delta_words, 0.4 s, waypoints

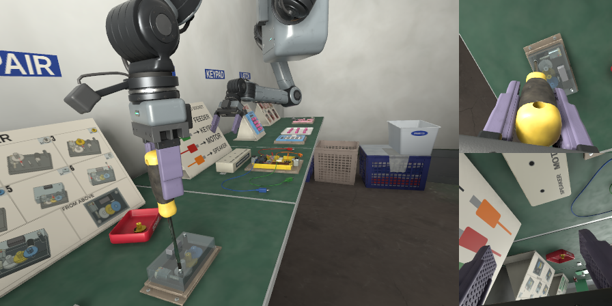R -36 159 992, -33 79 -52, 85 0 -53, 94. L -103 130 337, 0 100 0, -57 0 82, 36. Base. Camera 320, -2 25 97, 100 7 0

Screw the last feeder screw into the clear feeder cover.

R right 1 away 1 tipaway 0 L right 2 down 4 away 1 cw 52 close 36 B500500500
